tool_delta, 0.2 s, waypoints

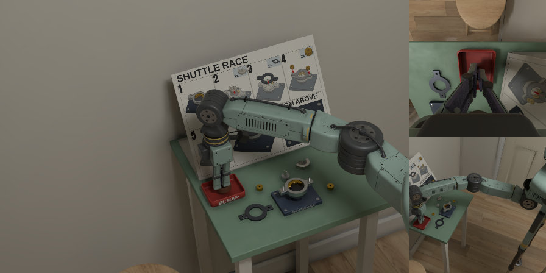R -74 1257 1307, -1 100 0, -35 0 94, 2. Base. Camera 1304, -6 64 76, 100 9 0

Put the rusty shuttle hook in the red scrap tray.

R500500510500500500498 B500500500
